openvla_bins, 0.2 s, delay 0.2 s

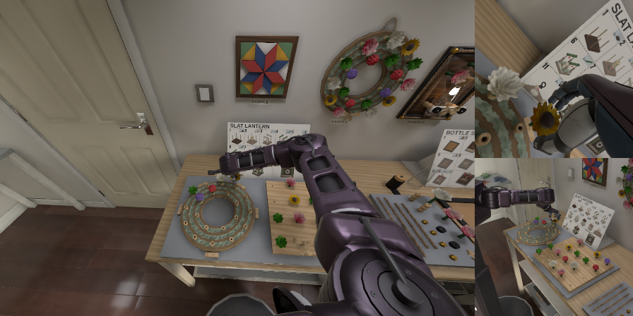R -10 84 752, 14 72 68, 8 -69 72, 47, tips 12 9 105, 20 69 106, 5 69 105, -8 35 49, -18 34 45. Base. Head -26 44. Camera 710, 0 -72 -70

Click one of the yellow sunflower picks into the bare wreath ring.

128 128 128 128 128 128 102 128 128 128 128 128 128 128 128 128 128 128 128 128 128 128 128 128 128 128 128
